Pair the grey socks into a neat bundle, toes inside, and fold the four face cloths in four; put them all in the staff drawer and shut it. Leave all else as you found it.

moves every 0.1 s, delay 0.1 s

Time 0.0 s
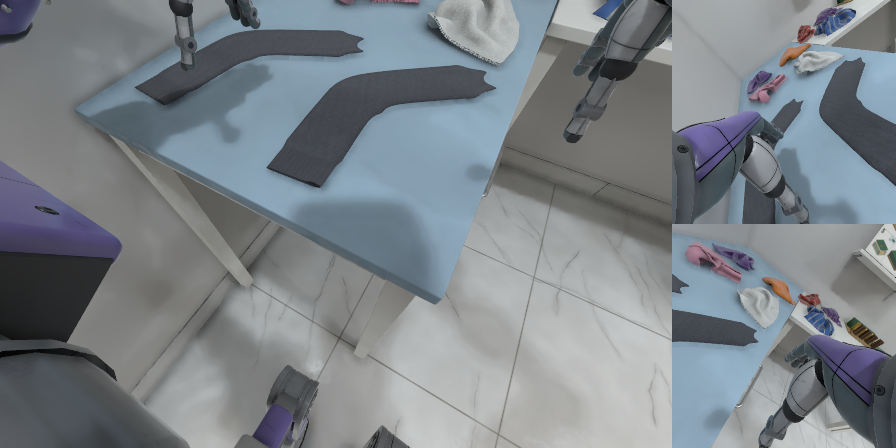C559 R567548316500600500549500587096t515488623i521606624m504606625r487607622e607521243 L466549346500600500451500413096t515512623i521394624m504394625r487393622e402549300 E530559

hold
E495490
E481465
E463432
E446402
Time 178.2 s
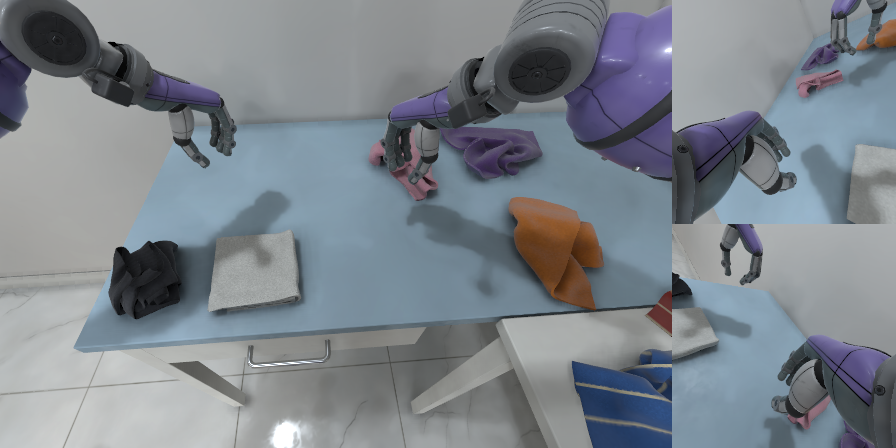C550 R519573337500600500436500577024t515527624i521566625m504567625r487567622e603540290 L443573339499600500449499414024t515473624i521434625m504434625r487433622e390535257 E491550

E418482
E445488
hold
hold
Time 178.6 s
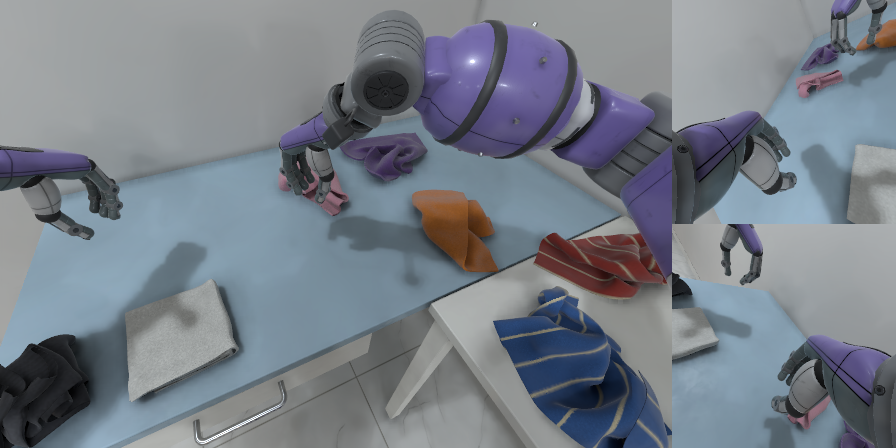C546 R489574336500600500417500555024t515527624i521566625m504567625r487567622e583542315 L416574317499600500475499403024t515473624i521434625m504434625r487433622e388536224 E475546

hold
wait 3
E502500
E519500
E545500
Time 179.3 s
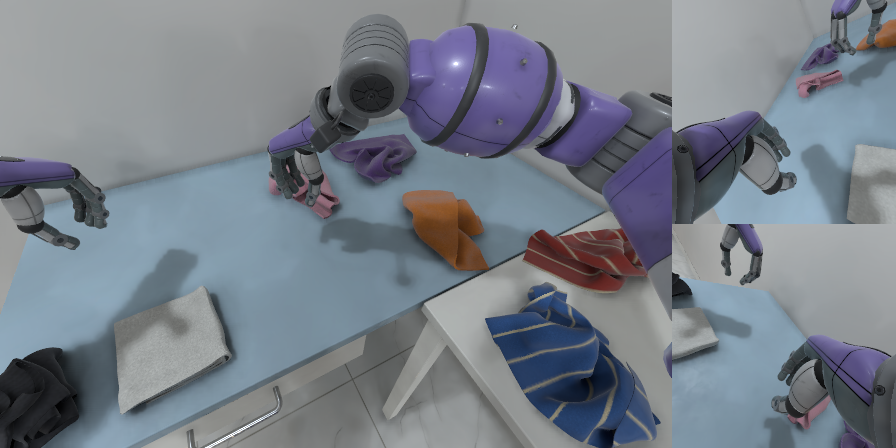C546 R488574336500600500416500555024t515527624i521566625m504567625r487567622e582542316 L415574317499600500476499403024t515473624i521434625m504434625r487433622e388536223 E475546

E570500
E575500
E558500
hold
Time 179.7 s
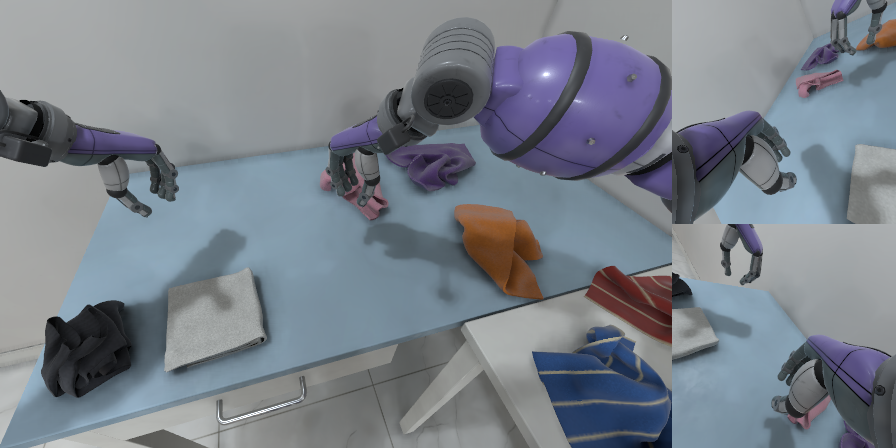C546 R517574336500600500434500575024t515527624i521566625m504567625r487567622e602542292 L441574337499600500451499413024t515473624i521434625m504434625r487433622e390536254 E490546

hold
hold
hold
hold
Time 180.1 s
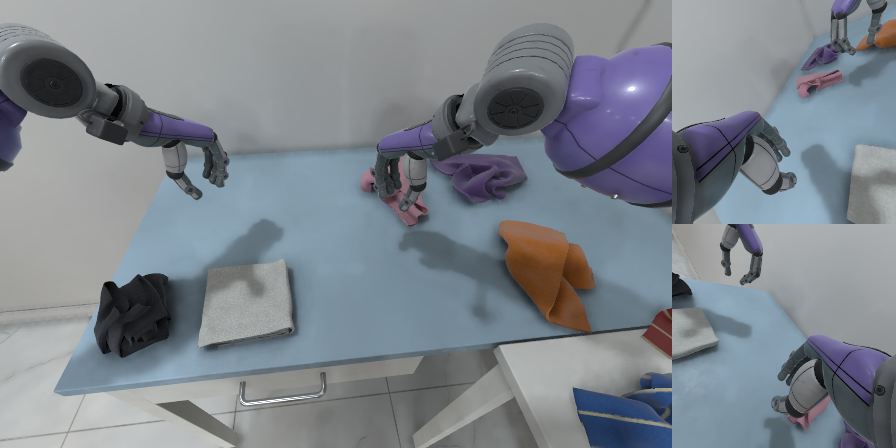C546 R525574335500600500440500580024t515527624i521566625m504567625r487567622e607542284 L450574341499600500444499417024t515473624i521434625m504434625r487433622e392536263 E494546

hold
R507500501t500498500i500502500m500501500r500502500 L507500501500499499500t500502500i500498500m500498500r500498500
R515499501501500500500t500497500i500503500m500502500r500503500 L515500502e505497507
R523498502501500501500 L525500502501498500500
R530498503501499501500 L533500503501497500500
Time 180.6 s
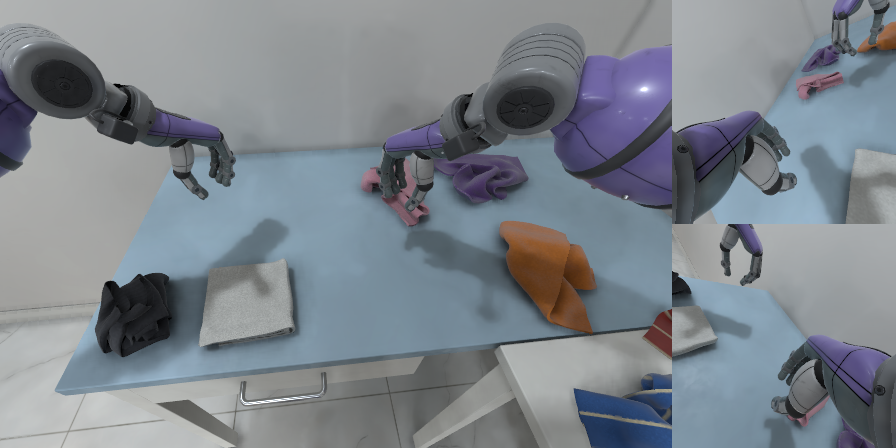C546 R530574335500600501440500580028t515525624i521568625m504568625r487569622e610541280 L454574342500600500446500416028t514475624i521432625m504432625r487431622e394535266 E494546

R536498504501499501500 L540502504501496499500
R539498505501498501500 L544502504502496499500
R538498505501498501500 L545502504502496499500
R538497505502499501500 L545503504501495499500e528499525
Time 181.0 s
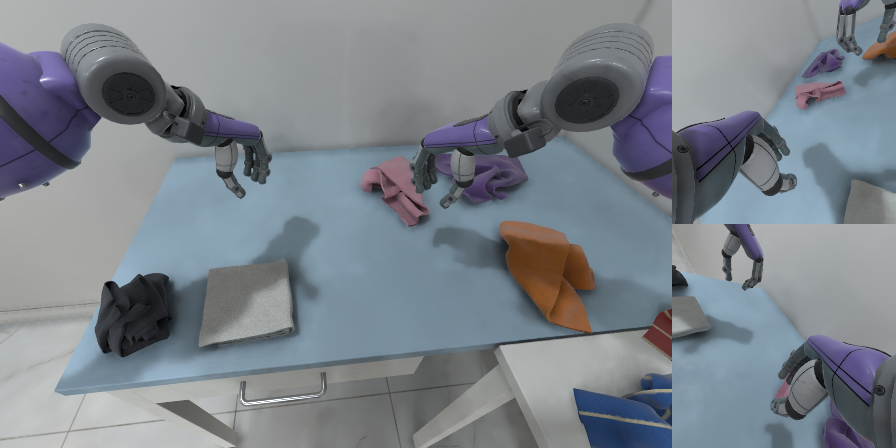C546 R545573337499600502438498579030t515524624i521569625m504569625r487570622e618539270 L472575344501600502450502413028t514475624i521432625m504432625r487431622e403537275 E494546

R535498504502499501500 L544504504501495499500e528498523
R533499505501498502500 L543503504502496499500
R531499505501498501500 L543504504502496499500
R530499505501498501500 L543505505502496499500
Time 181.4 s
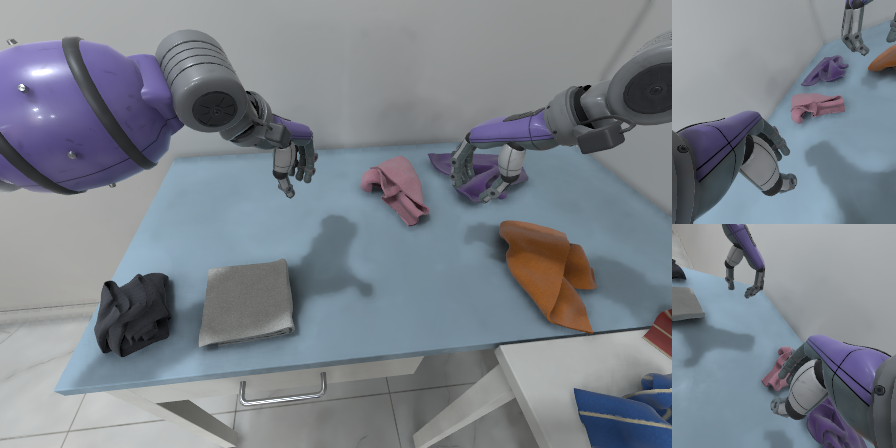C546 R560572340496600504436494577030t515524624i521569625m504569625r487570622e623537261 L491576346502600504456504410028t514475624i521432625m504432625r487431622e416537285 E494546

R527499505502499501500 L542505504501496499500
R525499505502499501500 L541505504501496499500e534500515
R523500505501498501500 L541507504502495500500
R521500507502497502500 L540509506502494500500
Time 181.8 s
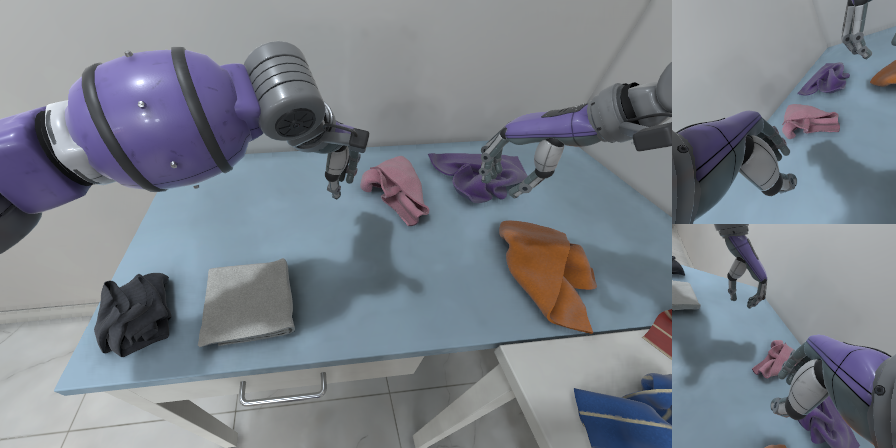C546 R571572342495600507435491575030t515524624i521569625m504569625r487570622e625536257 L509578348503600505462506408028t514475624i521432625m504432625r487431622e431538292 E494546

R521500510502497502500 L542513508502494499500
R520500512502497502500 L542516511502493499500
R518501513502497502500 L541521513501493500500e547508504
R516501513503497502500 L539524514501493500500e548509501
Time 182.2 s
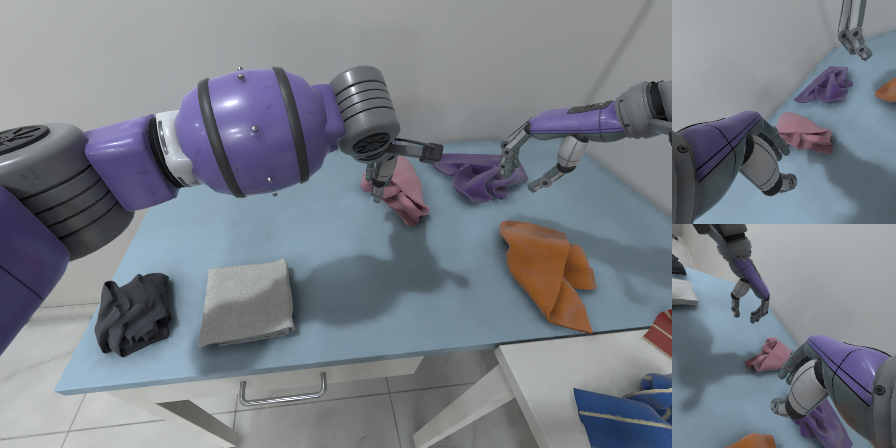C546 R580571347491599509432487572030t515524624i521569625m504569625r487570622e625537258 L527585353503600508472508404028t514475624i521432625m504432625r487431622e452541296 E494546

R511500511503497502500e498500505 L533526513502493499500e543512498
R508499508502498502500 L528529512502494499500e540513495
R504499504501499501500 L520529510502495500500
R501501501 L513528507501496500500
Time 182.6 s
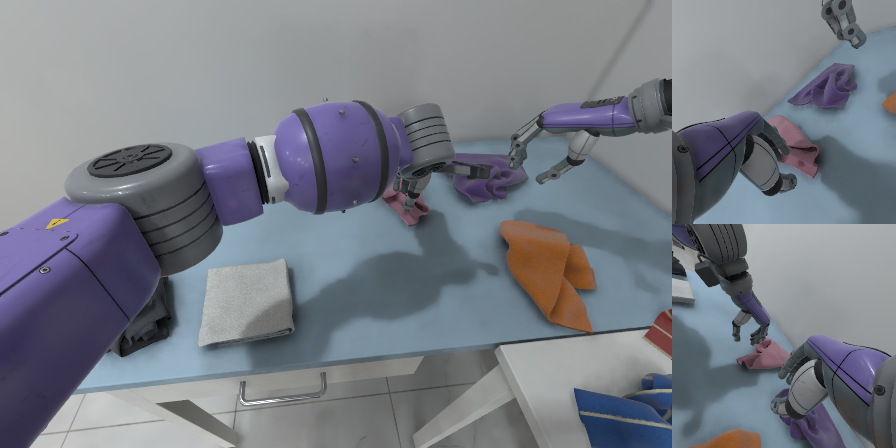C546 R584571351487598512429483569030t515524624i521569625m504569625r487570622e624537259 L541596358502600509481509402028t514475624i521432625m504432625r487431622e469546294 E494546

L507524505501497500500
L503518504501498500500
L501510502
hold
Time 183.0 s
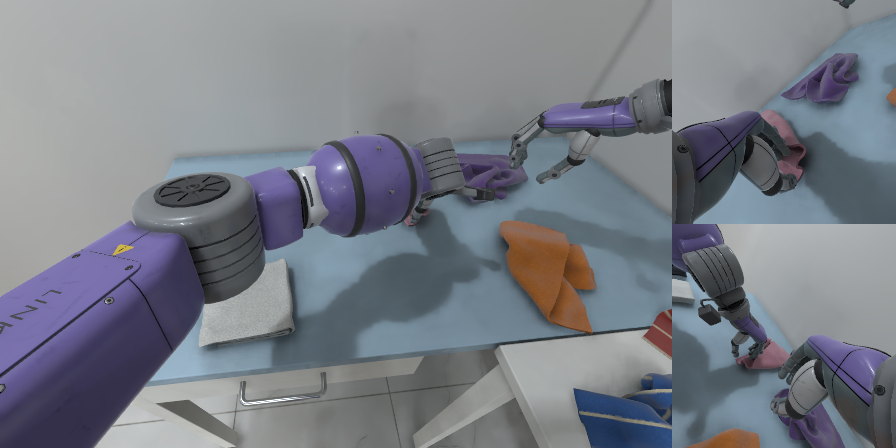C546 R584572351488598512429483569030t515524624i521569625m504569625r487570622e624537259 L543605360501599510485510402028t514475624i521432625m504432625r487431622e475550292 E494546

hold
hold
L499503499501495499500
L499506498502489499500
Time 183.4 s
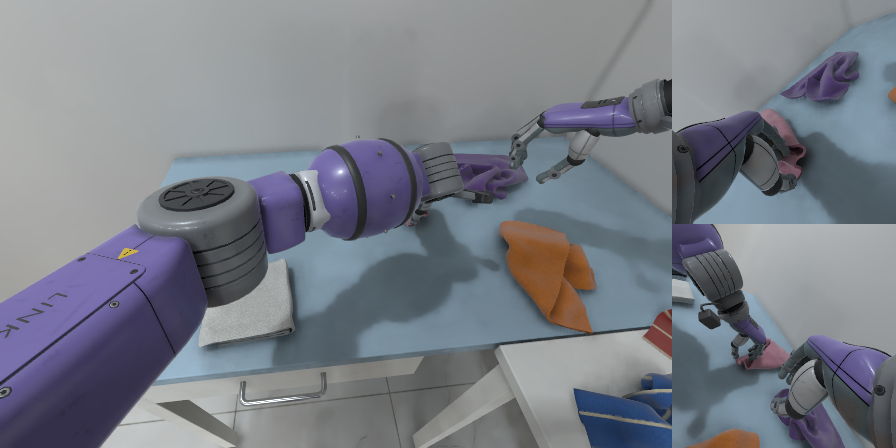C546 R584572351488598512429483569030t515524624i521569625m504569625r487570622e624537259 L543606360502599511488511401028t514475624i521432625m504432625r487431622e475551292 E494546

L500507498502487500500
L499506499502488500500
L499504499501493500500
hold
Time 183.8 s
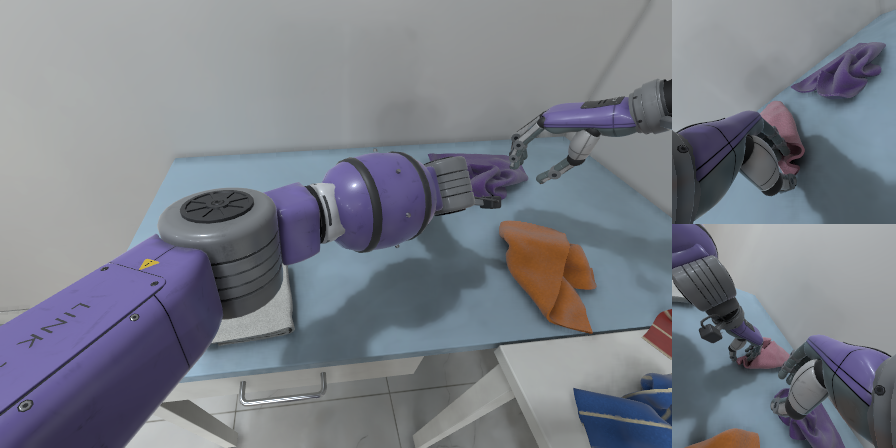C546 R584572351488598512429483569030t515524624i521569625m504569625r487570622e624537259 L543608360500599513504513401028t514475624i521432625m504432625r487431622e479553290 E494546

hold
hold
L500501500
L500503500m500499501
L500505500
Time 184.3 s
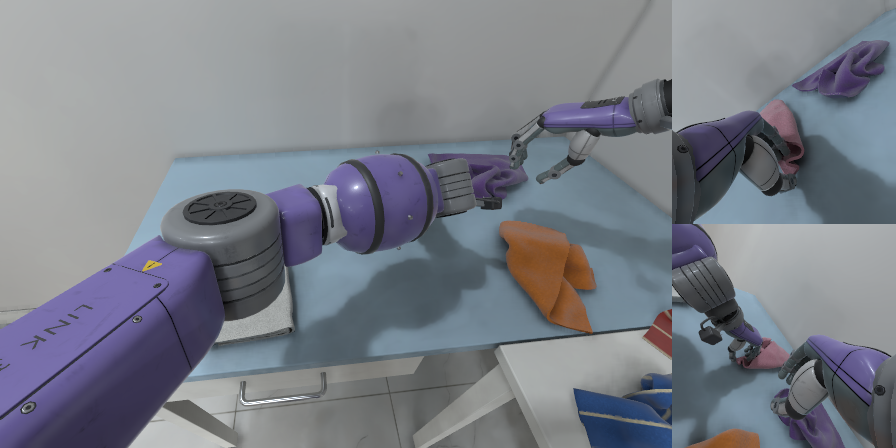C546 R584572351488598512429483569030t515524624i521569625m504569625r487570622e624537259 L543609360500599514504513401028t514475624i521432625m504432625r487431622e479553290 E494546

L500506500
L500507500
L500507500
L500500500m499500500
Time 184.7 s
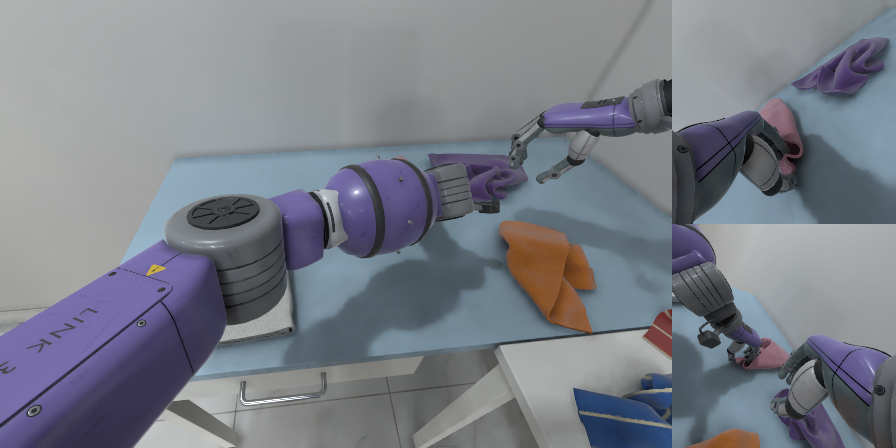C546 R584572351488598512429483569030t515524624i521569625m504569625r487570622e624537260 L543610360500599514504514401028t514475624i521432625m504431625r487431622e479554290 E494546

Lt501497500i500501500m500502500r500505500
Lt501494499i500503500m500503499
Lt501494499
Lt500495499i500503499m500502499r500503500
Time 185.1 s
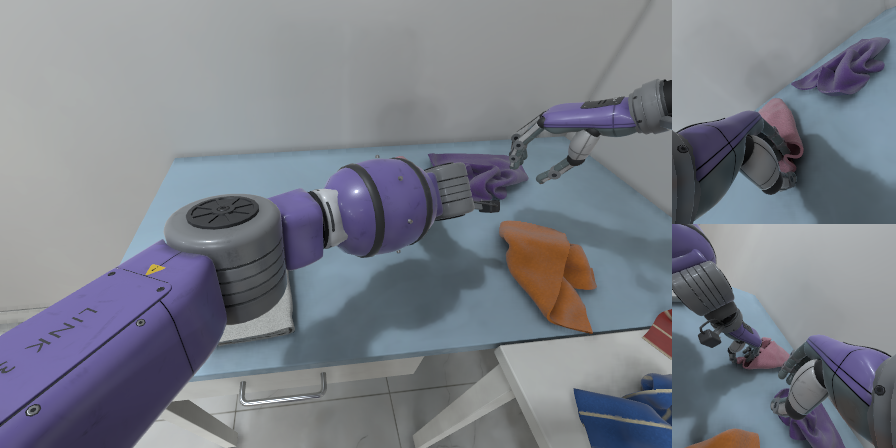C546 R584572351488598512429483569030t515524624i521569625m504569625r487570622e624537259 L543610360500599514504514401022t515470623i521434625m504433625r487436622e479554290 E494546

Lm500502500
Lt500497500i500502500m500502500
L500501500t501488496i500507498m500505499
L500502500t502478491i499513496m500508497r500501500
Lt503476490i499515495m500509497r500502500
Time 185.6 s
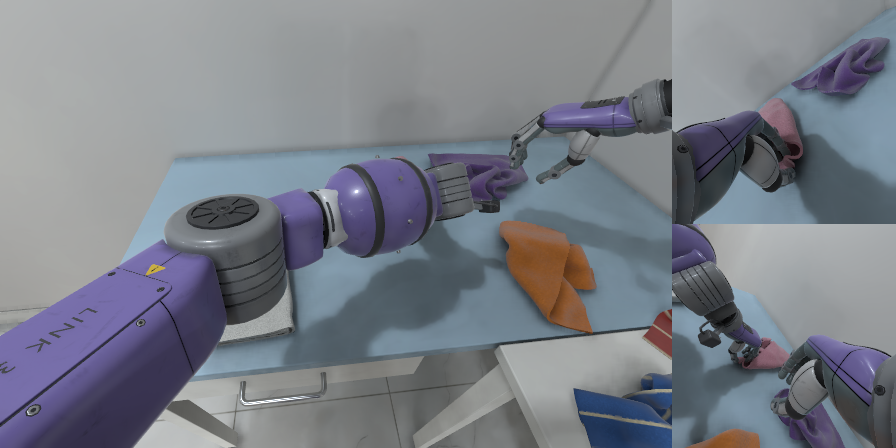C546 R584572351488598512429483569030t515524624i521569625m504569625r487570622e624537259 L543610360500599514504514401010t516463622i521438624m504437624r487438622e479554290 E494546

L500502500
Li500513496m501504500r500502500
L500502500t503483492i500514495m501505499r500503500
Lt503482492i500515495m500506499r500503500
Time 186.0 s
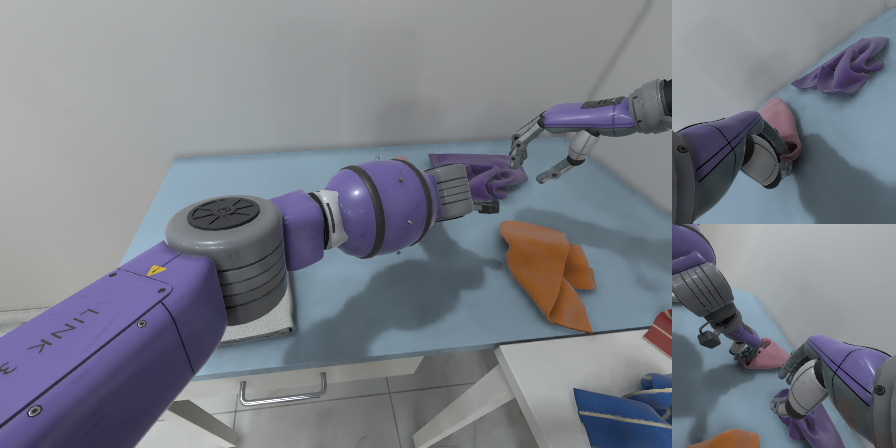C546 R584572351488598512429483569030t515524624i521569625m504569625r487570622e624537259 L543611360500599514504514401001t516457620i521440624m504442623r487441622e479554290 E494546

Li499516495r500503500
L500503500t503481491m500506498
Lt503480491i499517494m501507498r500502500
L500503500t503479490r500502500
Li499517493r500502500
Lt502478490m500508497r500502500
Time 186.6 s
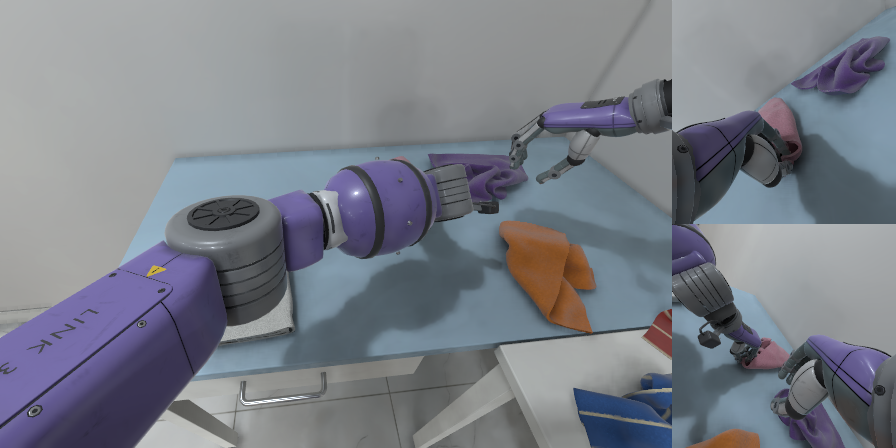C546 R584572351488598512429483569030t515524624i521569625m504569625r487570622e624537259 L543611360500599514504514401000t516457621i522441625m504443624r487445622e479554290 E494546

Li498518493
L501502500t502478489
Li498519493r500501500
Lt502477489m501508497
L500503500500500500500r500501500
Li497519492m501508496r500502500
Lt502476488i496520492m500509496
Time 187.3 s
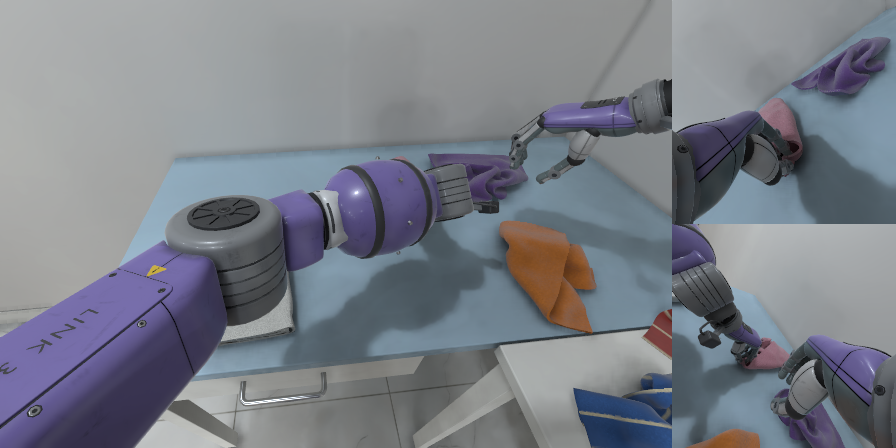C546 R584572351488598512429483569030t515524624i521569625m504569625r487570622e624537259 L543610360500599514504514401000t517456622i523441625m505444625r487447622e479554290 E494546

hold
hold
hold
L498501500
L498497499i501522492
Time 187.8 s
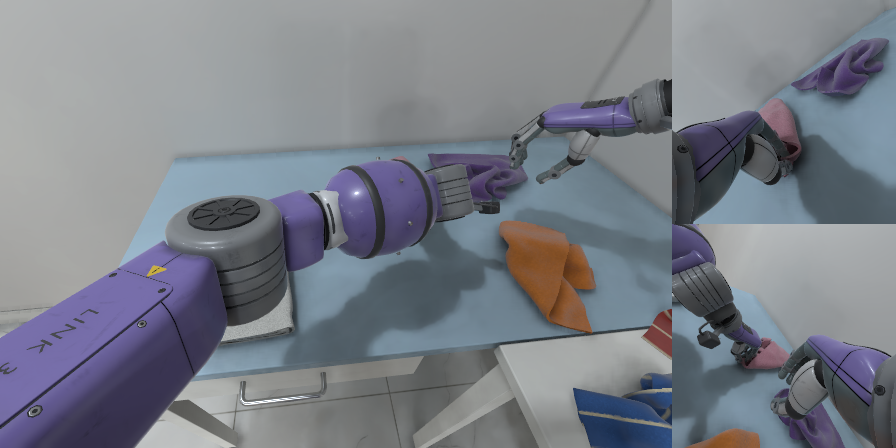C546 R584572351488598512429483569030t515524624i521569625m504569625r487570622e624537259 L543610360500599514504514401000t515456622i519440626m503445625r487449622e479554290 E494546

L496493498
L495489497500501501500t503475487i500522491m501509496r500501500
L494487497500502501500
L493486496499502501500
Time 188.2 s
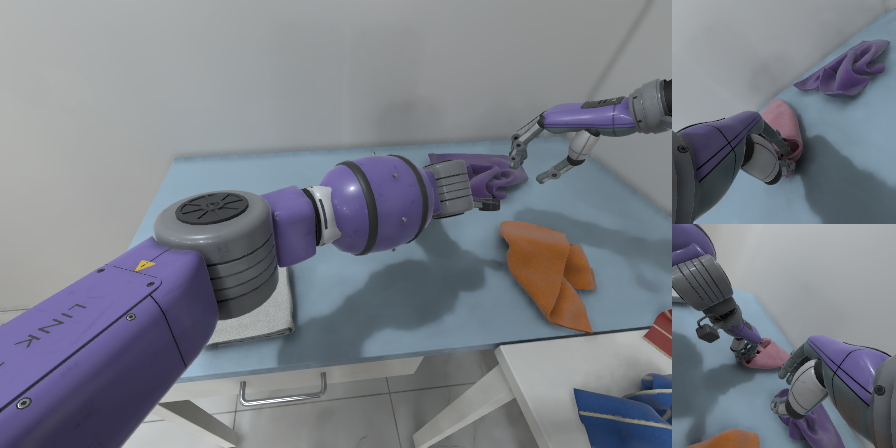C546 R584572351488598512429483569030t515524624i521569625m504569625r487570622e624537259 L541607359499599514503514401000t518457622i524442626m504447624r487449622e475552291 E494546

L491487496499503500500r500501500
L490487495500504500500t501474487
L489489494500504500500m501506497
L488490494500504500500
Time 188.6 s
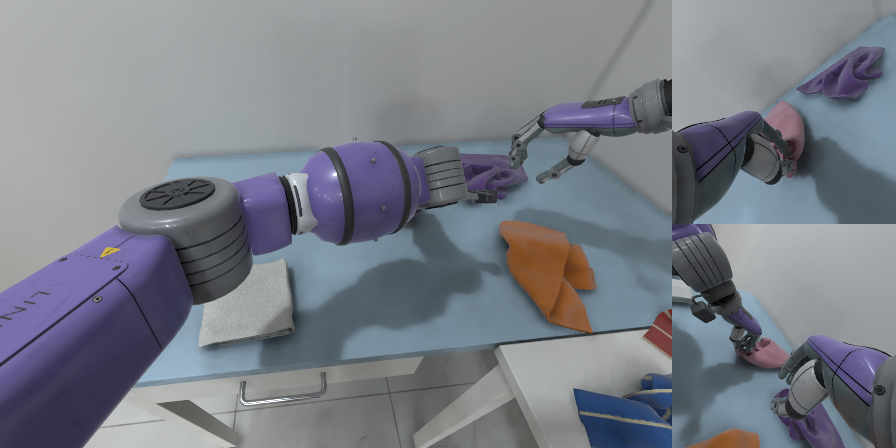C546 R584572351487598512429483569030t515524624i521569625m504569625r487570622e624537259 L537601357500599514498514401000t518456622i524441626m504449623r487450622e467551293 E494546

L488492495499504500500i495522491
L488493495499504500500r500501500e481494503
L491495496500503500500t502475487
L493497497500502500500i500524490
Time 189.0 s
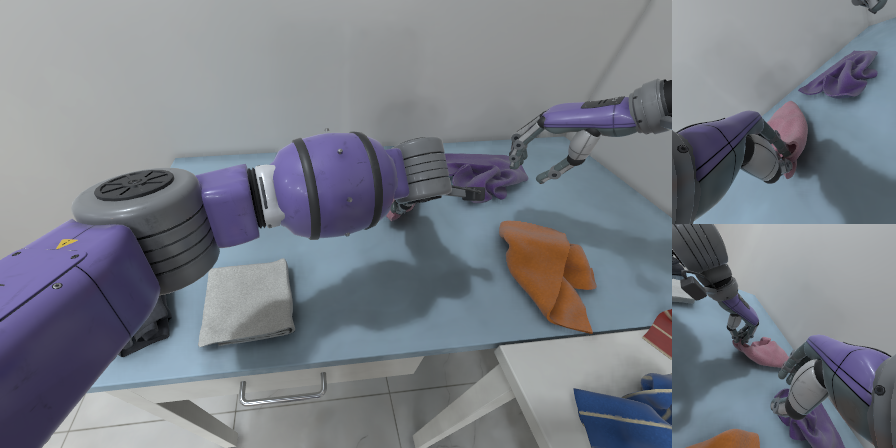C546 R584572351487598512429483569030t515524624i521569625m504569625r487570622e624537259 L532598354501599514492514401000t515455622i520440627m504453621r487451622e459549294 E494546

L497499498m500502500
hold
hold
hold
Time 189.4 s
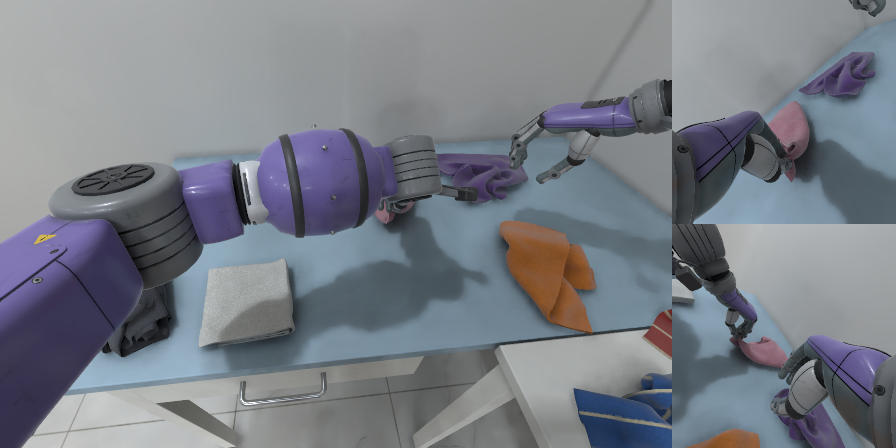C546 R584572351488598512429483569030t515524624i521569625m504569625r487570622e624537259 L531597354501599513491513401000t516452621i515438627m504454622r487451622e458549295 E494546

hold
hold
Li504527489
hold
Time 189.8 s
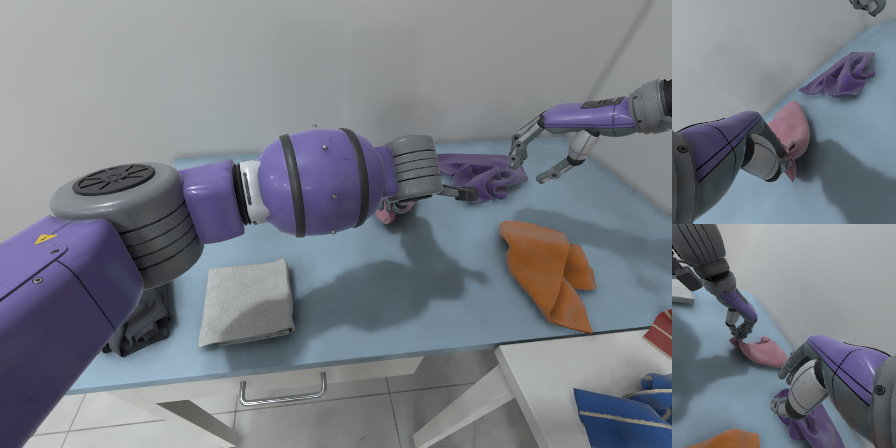C546 R584572351488598512429483569030t515524624i521569625m504569625r487570622e624537259 L531597354501599513491513401000t517451621i516437627m504454622r487451622e458549295 E494546

Lr500501500
Lm500501499
hold
hold
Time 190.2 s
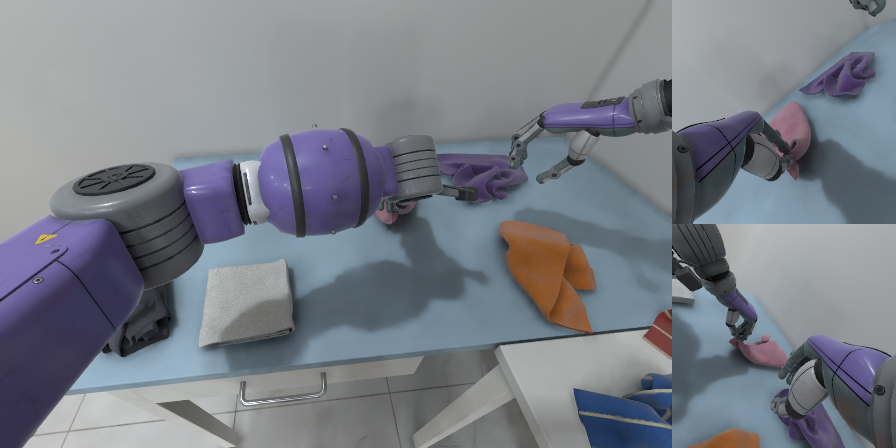C546 R584572351488598512429483569030t515524624i521569625m504569625r487570622e624537259 L531597354501599513491513401000t520451621i523437628m504456621r487452622e458549295 E494546

hold
hold
hold
hold
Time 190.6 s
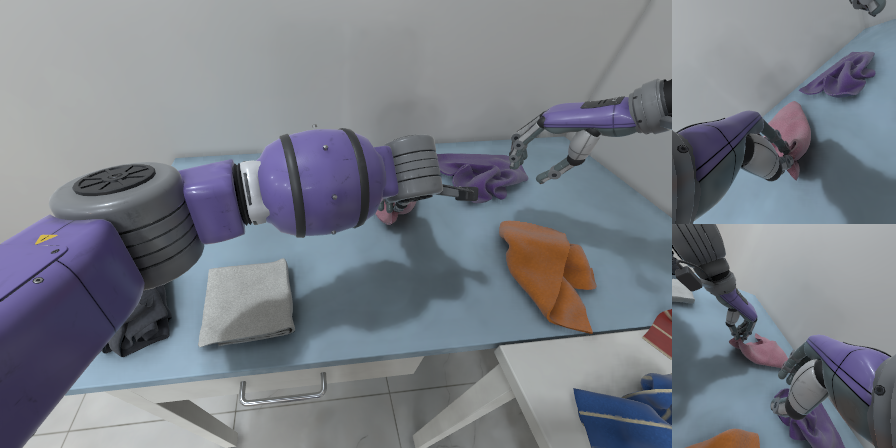C546 R584572351488598512429483569030t515524624i521569625m504569625r487570622e624537259 L531597354501599513491513401000t520451621i523437628m504456621r487452622e458549295 E494546

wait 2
R498500500 L496499499500502500500
R497500500 L492498498500504500500
R494500499 L486497497500506500500
R492500499499500499500 L481497496500507500500
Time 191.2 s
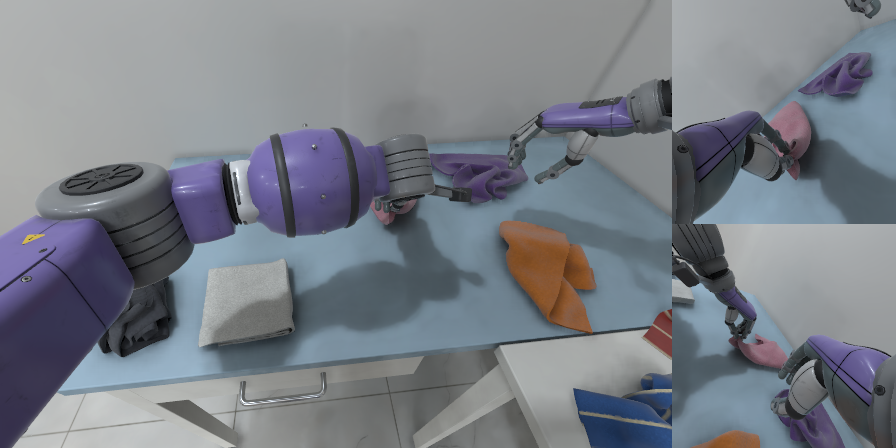C546 R583572351488598512429483568030t515524624i521569625m504569625r487570622e624537259 L528597353501599513486513402000t520451621i523437628m504456621r487452622e453549294 E494546

R491500499 L477496495500509500500
R489500500499499499500 L475496495500511500500e465495496
R488500500 L474496496500511499500e465494495
R488500499499500499500 L474497497500510499500e466495493
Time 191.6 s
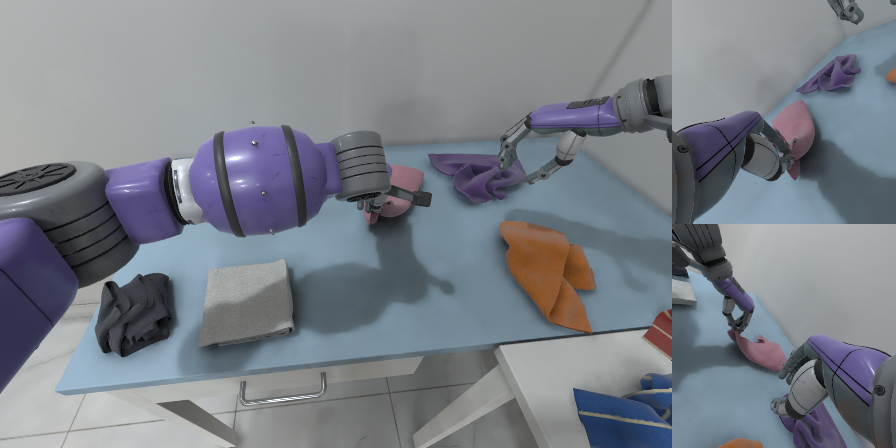C546 R579572351489599511428485568030t515524624i521569625m504569625r487570622e623538261 L518595351504599514472514405000t521451621i523437628m504456621r487452622e438547293 E494546

R488500499499500499500 L474498497500510500500
R487499500 L474498497499510500500
R487500500499499499500 L474500498499509500500
R486501500499498499500 L474500499499507500500
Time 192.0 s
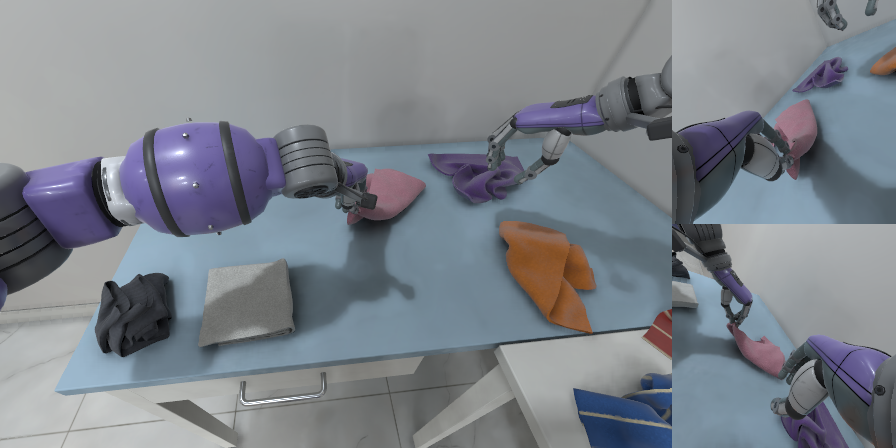C546 R573572350490599509428487568030t515524624i521569625m504569625r487570622e622538263 L507594349506599513458514410000t521450621i523437628m504456621r487452622e425546289 E494546

R486501500499498499500 L474500499499506501500
R486501501499498499500 L474500500499505501500
R486501502 L474501501498505501500
R485502502500498500500 L474501502498506500500e481492490
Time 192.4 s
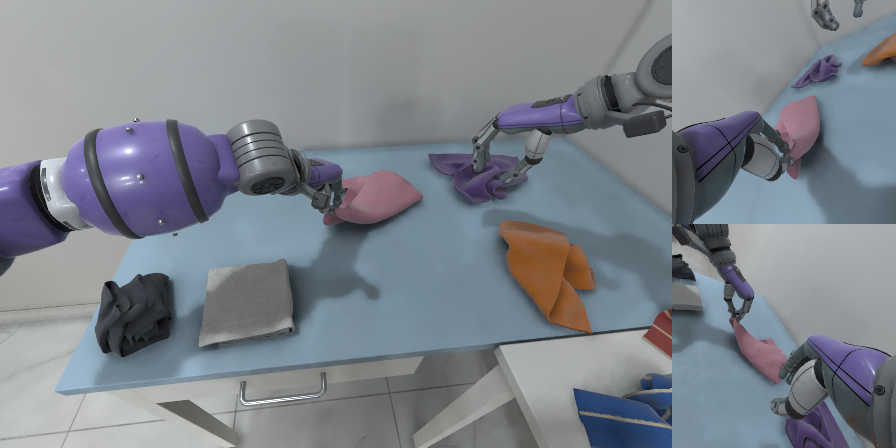C546 R567572351491599508426489566030t515524624i521569625m504569625r487570622e620539266 L495594349506599510451512414000t521450621i523437628m504456621r487452622e416544284 E494546

R485502502499498499500 L474502503499506500500e482492490
R485502503499498499500 L474502503499505501500
R484502504500498499500 L474503504499505501500
R484503504500498499500 L474502505499505500500
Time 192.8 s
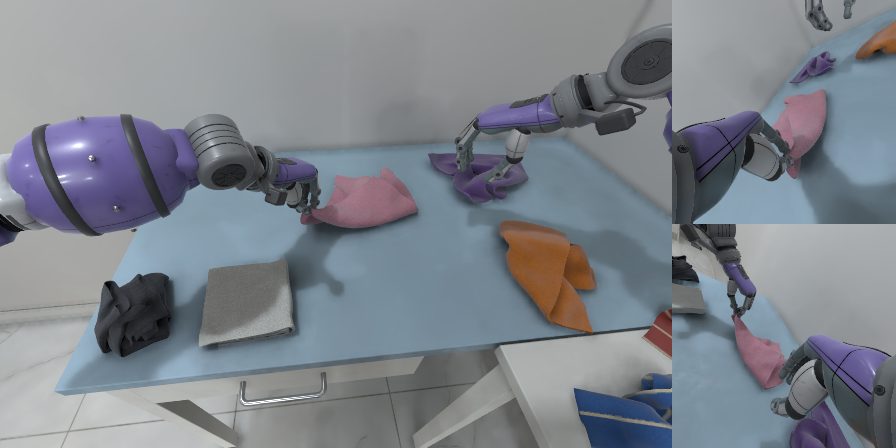C546 R560573352492599507424490564030t515524624i521569625m504569625r487570622e618540271 L484595350506599509444510418000t521450621i523437628m504456621r487452622e409542280 E494546

R485502503499498499500 L476503504499505500500
R487502502 L479503504499505501500
R490502502 L485503503
R494501502500499500500 L490502502499502500500
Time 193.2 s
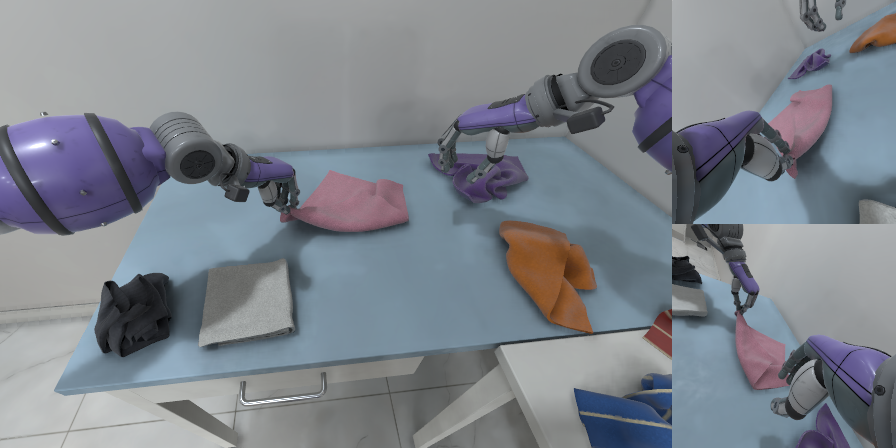C546 R555574353493600506423491563030t515524624i521569625m504569625r487570622e615541274 L475596351506600507439509422000t520450621i523437628m504456621r487452622e405542277 E494546

R497500501 L495501501
hold
R500500500
hold
L500500500
L499501500
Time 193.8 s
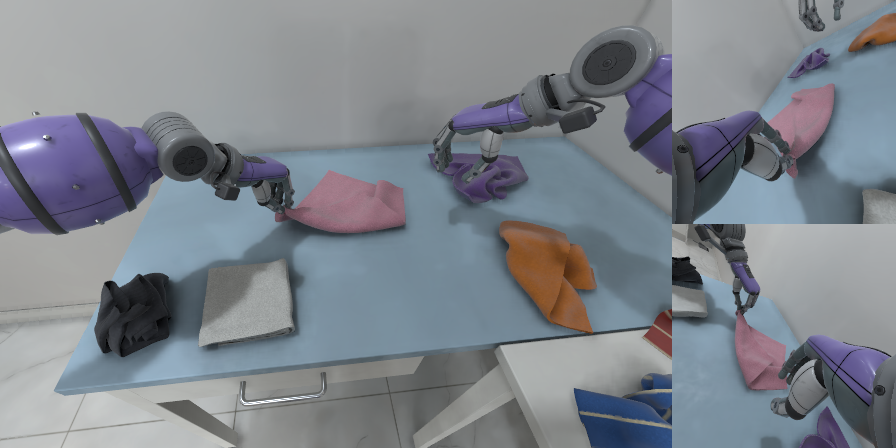C546 R554574353493600506422491562030t515524624i521569625m504569625r487570622e614541275 L474597352506600506438509422000t520450621i523437628m504456621r487452622e405542276 E494546

L497502499
L495504497
L492506496
L490508495
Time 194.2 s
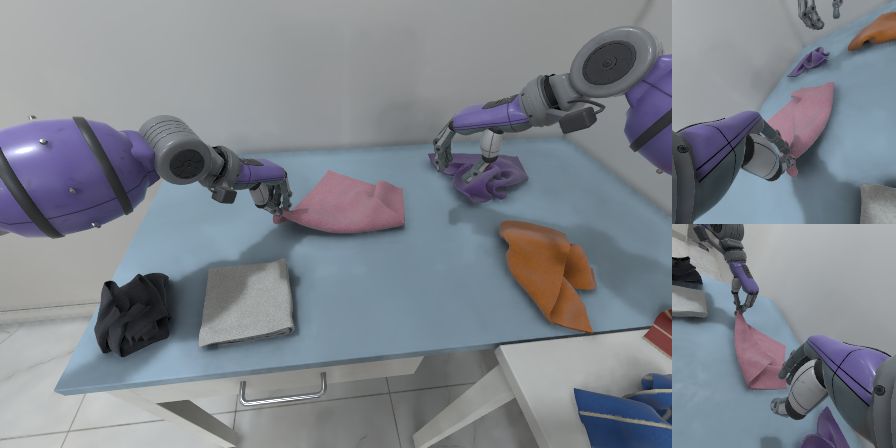C546 R554574353493600505422491562030t515524624i521569625m504569625r487570622e614541275 L471598351506600506438509422000t520450621i523437628m504456621r487452622e403542275 E494546

L489509495
L488510495501500501500e493500493
L488512494
L489511495
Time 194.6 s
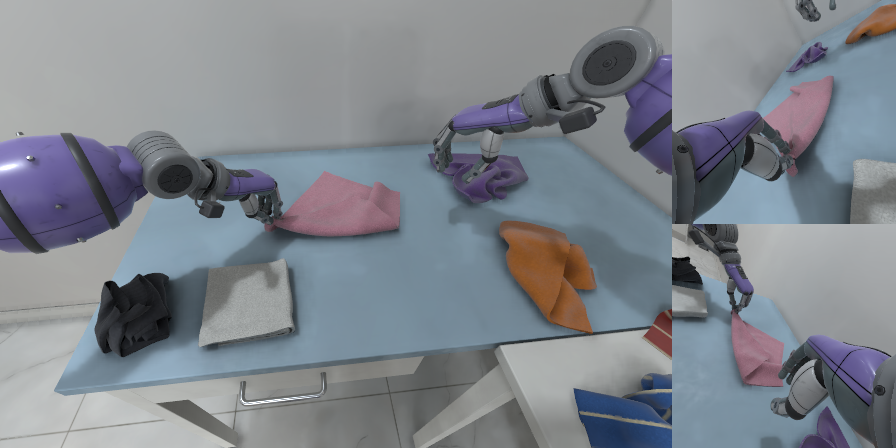C546 R554574353493600506422491562030t515524624i521569625m504569625r487570622e614541275 L467603348505600508438509422000t520450621i523437628m504456621r487452622e400543272 E494546

L490511495
L493509497
L495507498
L496504498
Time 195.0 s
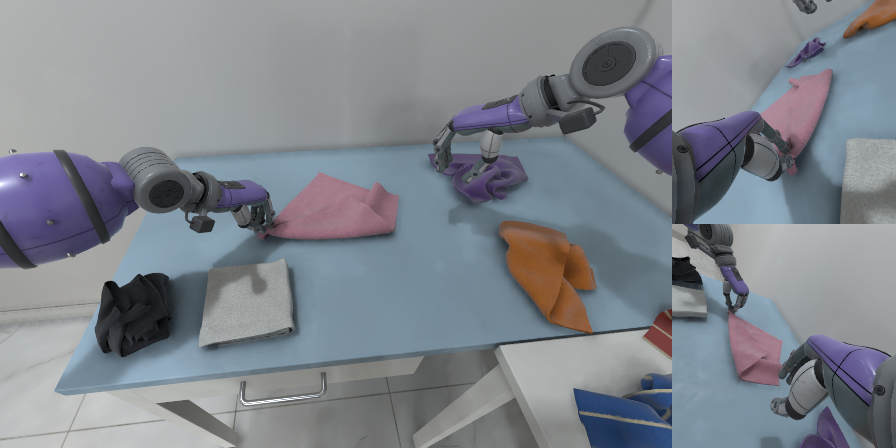C546 R554574353493600505422491562030t515524624i521569625m504569625r487570622e614541275 L463607347505600507438509422000t520450621i523437628m504456621r487452622e399545269 E494546

L498502499
hold
hold
hold
Lt498482491i496525490m500498501r500498500
